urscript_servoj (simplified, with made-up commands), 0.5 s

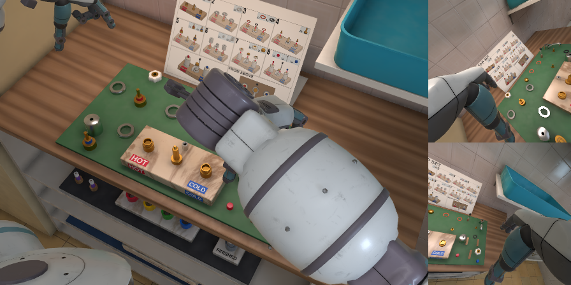R joints 154 29 -76 116 86 -102 86, 600 35 378, 0 0 -100, 100 0 0, 119, tips 21 -14 152, 30 130 154, 6 130 155. L joints 26 82 49 105 89 -93 6, 570 619 298, -1 -1 -100, -100 8 1, 86, tips 21 14 152, 22 -129 153, 8 -55 93. Torso joints 275. Base. Camera 236 -276 1043, 38 46 -80, 76 -65 -1
right: servoj([2.6828, 0.5100, -1.3306, 2.0295, 1.5056, -1.7761, 1.4947])
right: rq_move(0)
right: set_thumb([0.021, -0.014, 0.152])
right: set_index([0.030, 0.130, 0.154])
right: set_middle([0.006, 0.130, 0.155])
left: servoj([0.4606, 1.4380, 0.8484, 1.8358, 1.5500, -1.6188, 0.1068])
left: rq_move(72)
left: set_thumb([0.021, 0.014, 0.152])
left: set_index([0.022, -0.129, 0.153])
left: set_middle([0.008, -0.055, 0.093])
set_torso([0.275])
set_base([0.000, 0.000, 0.0000])

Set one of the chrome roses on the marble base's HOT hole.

right: servoj([2.6845, 0.5099, -1.3293, 2.0283, 1.5071, -1.7769, 1.4941])
left: servoj([0.6780, 1.4664, 0.5851, 1.8283, 1.5473, -1.5790, 0.1159])
left: set_index([0.023, -0.130, 0.153])
set_torso([0.273])
set_base([0.000, 0.000, 0.0002])
